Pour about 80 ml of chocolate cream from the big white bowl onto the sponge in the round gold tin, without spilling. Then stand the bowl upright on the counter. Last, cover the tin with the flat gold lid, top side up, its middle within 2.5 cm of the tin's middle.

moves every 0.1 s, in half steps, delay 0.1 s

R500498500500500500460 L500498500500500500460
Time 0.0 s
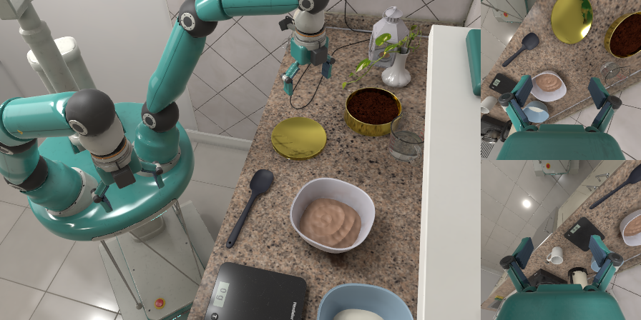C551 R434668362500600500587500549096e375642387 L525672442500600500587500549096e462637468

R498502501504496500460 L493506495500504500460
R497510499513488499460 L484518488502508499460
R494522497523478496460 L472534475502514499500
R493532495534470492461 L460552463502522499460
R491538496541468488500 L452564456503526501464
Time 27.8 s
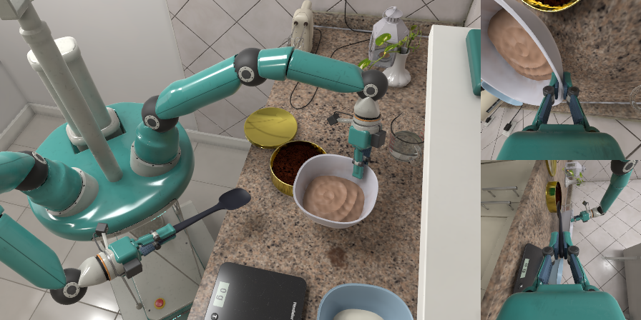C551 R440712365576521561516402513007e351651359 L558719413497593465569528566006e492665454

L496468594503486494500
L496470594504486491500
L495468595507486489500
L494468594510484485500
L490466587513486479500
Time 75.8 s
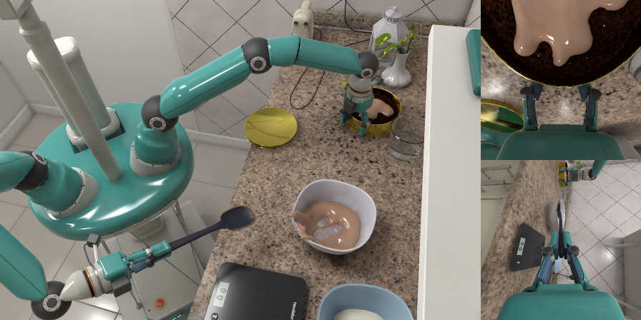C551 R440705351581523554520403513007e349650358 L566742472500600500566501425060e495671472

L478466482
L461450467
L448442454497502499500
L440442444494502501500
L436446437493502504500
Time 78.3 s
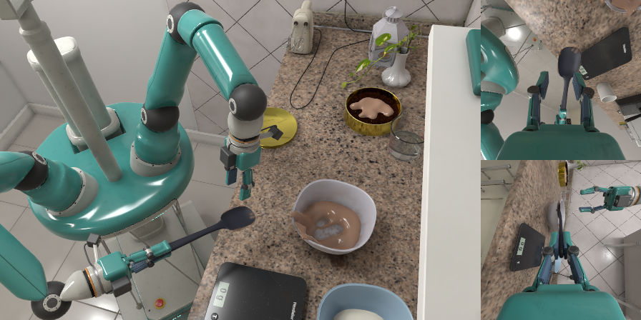C551 R441705351581523554520403513007e348650358 L480696384482597484558498419044e457635458

L428492431500504504500
L433492435500502504500
L448496449500502504500
L465498467
L484496484
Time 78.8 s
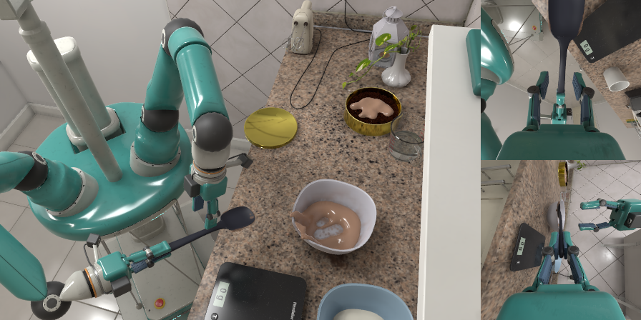C551 R440705350581523554520403513007e348650358 L463695366479597486556500417044e455636445

hold
hold
hold
L496514500
L492530498
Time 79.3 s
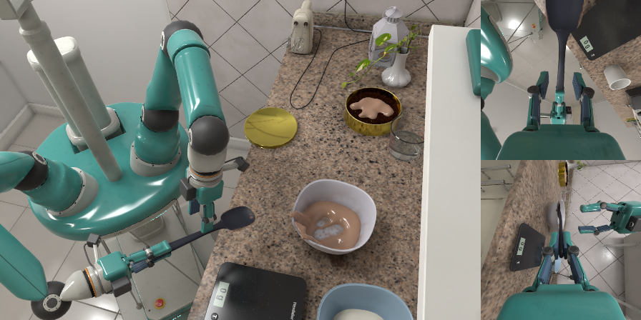C551 R441705351581523554520403513007e348650358 L462695365478597485556500417044e455636443

L491540496
L490544494
L491540496
L492530498
L495516499
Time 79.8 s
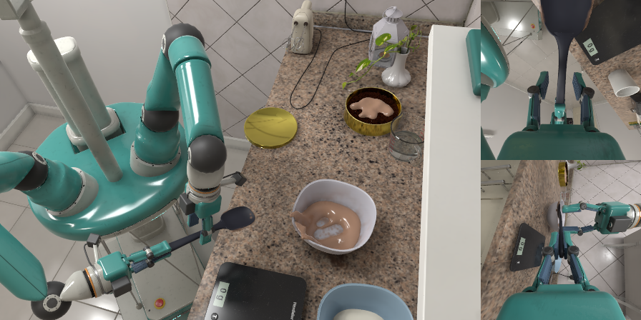C551 R441705351581523554520403513007e349650358 L459706364478597486556500417044e456637441

hold
hold
hold
L501496502500500500460
L501496502500500500460
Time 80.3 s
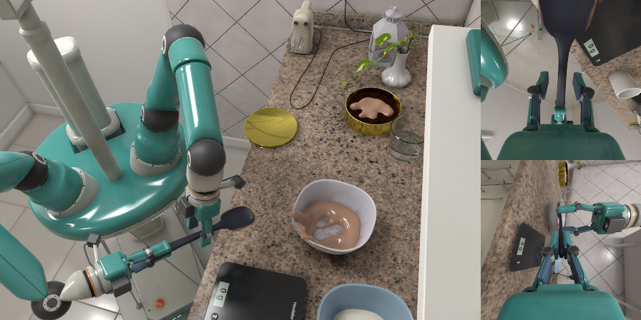C551 R441705351581523554520403513007e348650358 L459708363478597486556500417044e456637441

L499498503500500500460
L498498501
L498496501499500498463
hold
L499498503500502500500
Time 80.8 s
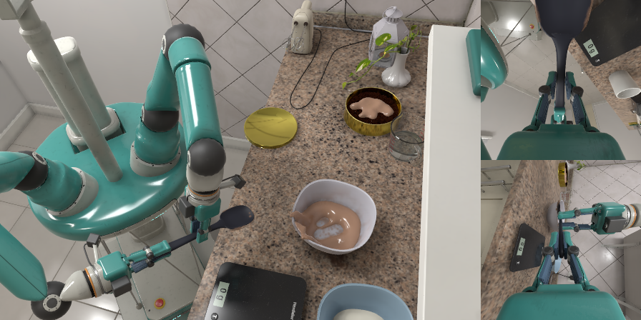C551 R440705351581523554519403513007e348650358 L459708363479597485556500417016e456637441

hold
hold
hold
R498496501500500500540
R498498501500500500540
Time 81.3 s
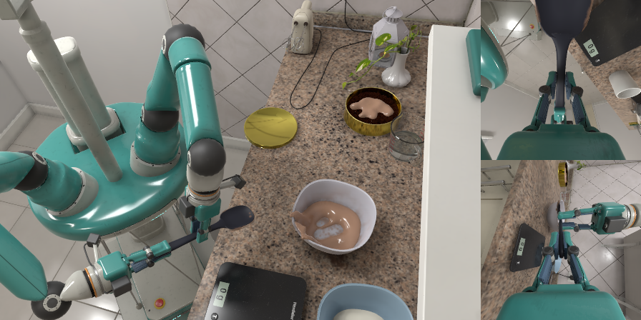C551 R440705351581523554520403513007e349650358 L459708363479597485556500417016e456637441

R500498500499500498540
R500498500499500498540
R498496501500500500535
hold
hold
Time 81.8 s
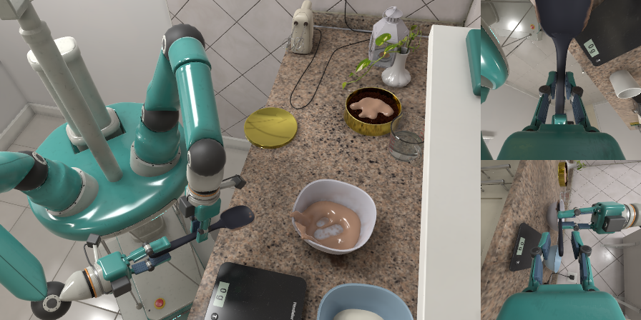C551 R440704350581523554519403513045e348650358 L459708364479597486555500417016e456637441

hold
hold
hold
R490496494 L498496501
R479492487 L499498503500498500500
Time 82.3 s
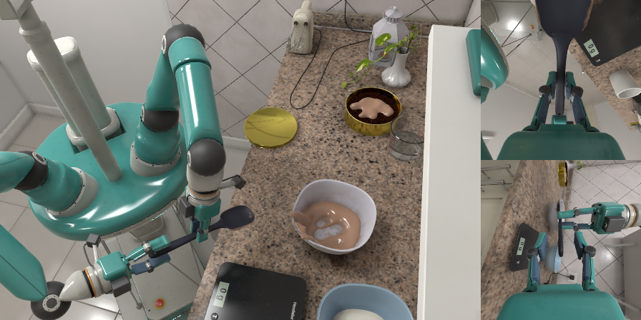C551 R440704350581523554519403513048e348650358 L459708364479597486556500417016e456637441

R462486478 L508504514503492498500
R451480471 L520514530506486494500
R451472471 L532528551509476492500
R457468474 L542540566512470489500
R468472481 L546546573512468489500
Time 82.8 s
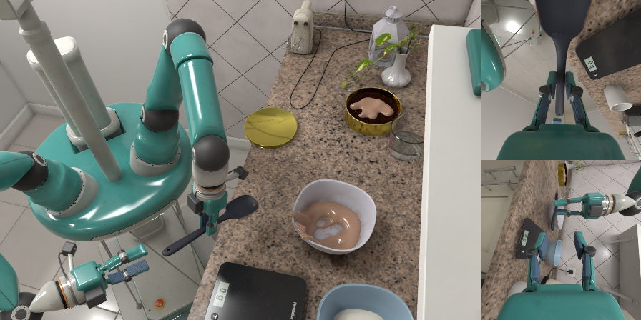C551 R429700343581523554519403513048e342649358 L464713372484598488567502426016e456636445

R479480487 L546550573512468489500
R490490494 L545556571512470489500
R497496499 L544558569511472491500
L543558567509474492500
L540558562508478491500
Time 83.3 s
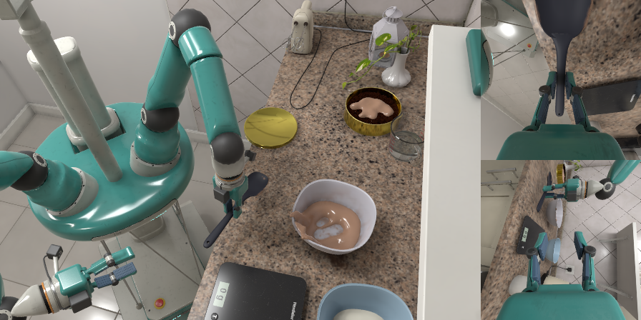C551 R425696340581523554519403513048e339649359 L477729391496600496586502448016e459636453

L530552548506482494500
L517542529504488495500
L509532516
L503528510
L500524504500500500500
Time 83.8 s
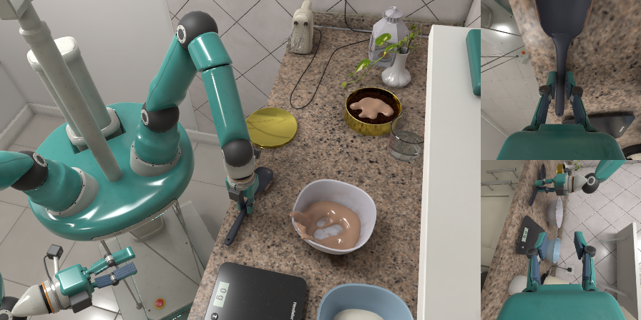C551 R425697340581523554519403513048e339649359 L483742401500600500591500459016e462638453

L501520502
hold
L498502501
hold
hold
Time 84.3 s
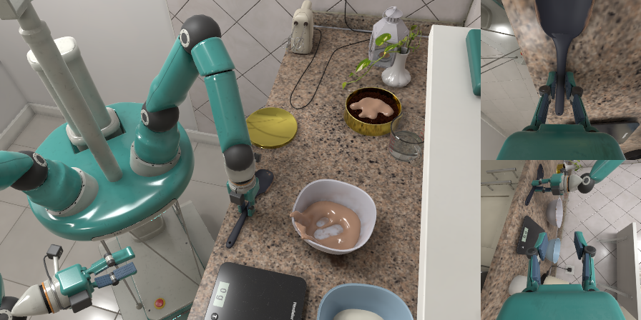C551 R425697340581523554519403513048e339649359 L483746401501600500591499459016e464639451

hold
hold
hold
hold
hold
